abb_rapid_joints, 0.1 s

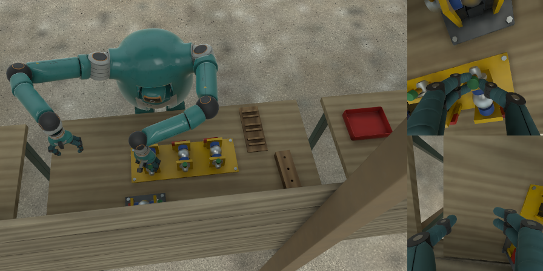R joints 122 99 -89 109 110 -95 -65, 424 -373 204, -1 0 -100, -19 98 0, 66, tips 0 -42 146, 12 41 147, -12 41 147. L joints 121 27 -85 77 -78 88 -35, 493 -49 116, 2 8 -100, -34 -94 -9, 10, tips 0 13 144, 12 -14 146, -12 -14 146. Torso joints 437. Base. Camera 1164 75 1558, -48 8 -87, 12 99 2
T_ROB_R: MoveAbsJ [122.0,98.8,-88.9,108.8,110.4,-94.6,-65.2], vmax, fine, tool0;
T_ROB_R: g_MoveTo 66.0;
T_ROB_R: Set_thumb [0.0,-42.3,145.5];
T_ROB_R: Set_index [11.5,40.8,146.8];
T_ROB_R: Set_middle [-11.5,40.8,146.8];
T_ROB_L: MoveAbsJ [120.7,27.1,-84.7,77.2,-77.5,88.4,-35.2], vmax, fine, tool0;
T_ROB_L: g_MoveTo 9.7;
T_ROB_L: Set_thumb [0.0,13.0,144.3];
T_ROB_L: Set_index [11.5,-13.9,146.1];
T_ROB_L: Set_middle [-11.5,-13.6,146.1];
Set_torso [437.0];
Set_base [0.0,0.0,0.0];

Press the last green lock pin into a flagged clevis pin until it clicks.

T_ROB_R: g_MoveTo 65.8;
T_ROB_R: Set_thumb [0.0,-42.0,145.5];
T_ROB_R: Set_index [11.5,41.4,146.8];
T_ROB_R: Set_middle [-11.5,41.4,146.8];
T_ROB_L: MoveAbsJ [119.9,26.9,-85.1,77.4,-78.1,87.6,-35.0], vmax, fine, tool0;
T_ROB_L: g_MoveTo 0.0;
T_ROB_L: Set_thumb [0.0,-15.0,128.3];
T_ROB_L: Set_index [11.5,12.0,133.1];
T_ROB_L: Set_middle [-11.5,10.5,133.9];
